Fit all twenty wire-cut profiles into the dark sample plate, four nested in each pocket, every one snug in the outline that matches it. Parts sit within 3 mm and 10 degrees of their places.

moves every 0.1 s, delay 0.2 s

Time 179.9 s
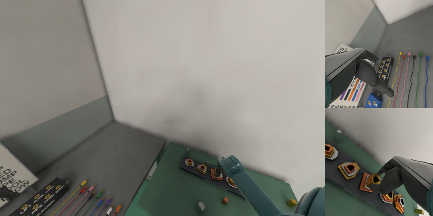C528 R582653338500600499554501584020t516522624i516569625m506545563e590610248 L383606280500600500541500409096t515512623i521394624m504394625e370542190 E475530

R500501500
R500500499501501500500
hold
R500500500
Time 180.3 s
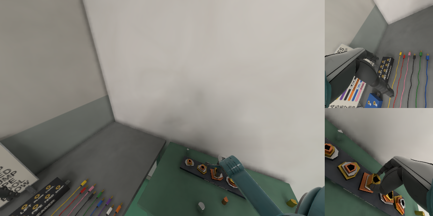C528 R582654338500600499552500585020t516522624i516569625m506545563e590609247 L383606280500600500541500409096t515512623i521394624m504394625e370542190 E475530

hold
hold
hold
R500502500
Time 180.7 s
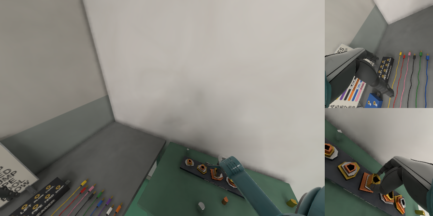C528 R582654338500600500553500585020t516522624i516569625m506545563e590610247 L383606280500600500541500409096t515512623i521394624m504394625e370542190 E475530

R500506500
R500508500
R499508500
R499506500
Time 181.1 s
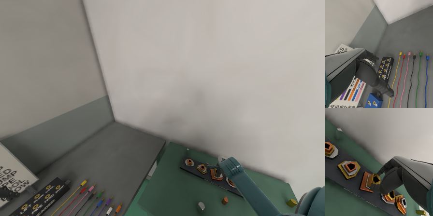C528 R582656338500600500553500585020t516522624i516569625m506545563e590610247 L383606280500600500541500409096t515512623i521394624m504394625e370542190 E475530

R500503500
R500501500
hold
hold
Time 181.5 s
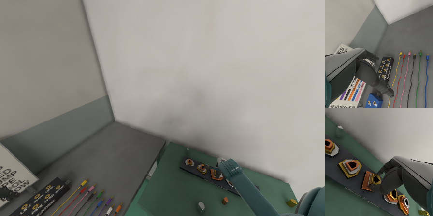C528 R582658338500600500553500585020t515522624i516569625m506545563e589610247 L383606280500600500541500409096t515512623i521394624m504394625e370542190 E475530

hold
Rt501508498i501492498
R499498500t499500500i500499500
Rt500499500i500501500
R500499500t500499500i500502500
Rt500498500i500502500
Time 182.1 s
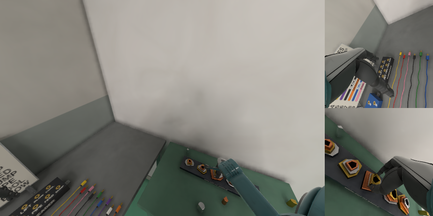C528 R582658338500600500553500585022t515521624i516570626m506545563e589610247 L383606280500600500541500409096t515512623i521394624m504394625e370542190 E475530

Rt500497500i500503500
Rt500494500i500507500m500499504
R500500500t500496500m500500506
Rm500500506
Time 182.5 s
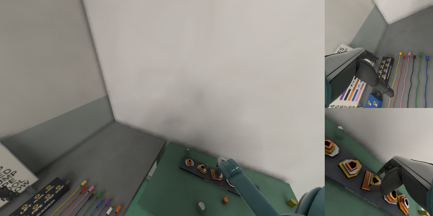C528 R582658338500600500553500585026t515518624i516573626m506545563e589610247 L383606280500600500541500409096t515512623i521394624m504394625e370542190 E475530

Rm500500506
R500497500t500506500i499495500m500499506
R501492500
R507486497i500495500
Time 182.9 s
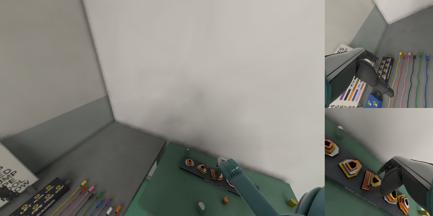C528 R582658338500600500553500585031t515515624i515578626m506544571e589610247 L383606280500600500541500409096t515512623i521394624m504394625e370542190 E475530

R517482492499499500500t500501500
R531482487t501505499i501494499m500500499
R544487481500498500500t500501500i500498500m500500501
R553494477t500503500i500496500m500499500
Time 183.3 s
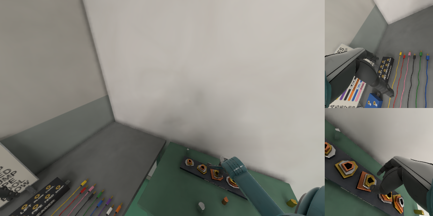C528 R587652336500600500552500585023t515521624i515573626m506544574e595607244 L383606280500600500541500409096t515512623i521394624m504394625e370542190 E475530

R557498476500498500500t500508499i500491498m500500498
R558500475500498500500t500500501i499500500m500501500e524469472
R558500475500498500500t500498500i500503500m500500501
R559500475500498500500
